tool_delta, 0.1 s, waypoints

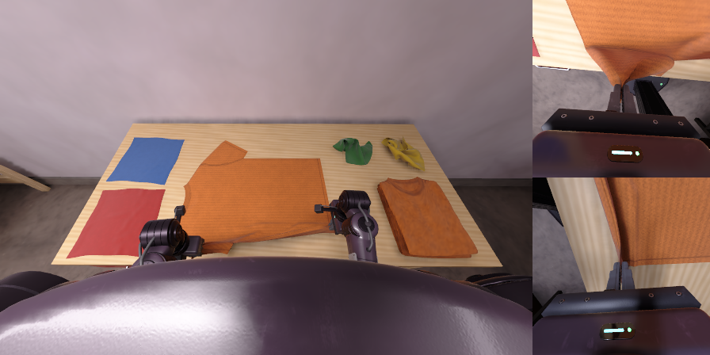R 256 686 203, 0 100 -5, 0 5 100, 3. L -238 617 95, -2 100 -3, 100 2 0, 4. Base. Head 0 58. Camera 1567, 0 85 53, 100 0 0

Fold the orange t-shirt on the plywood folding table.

R500482505500500499501 L500500500500501500501 B501500500 E502499
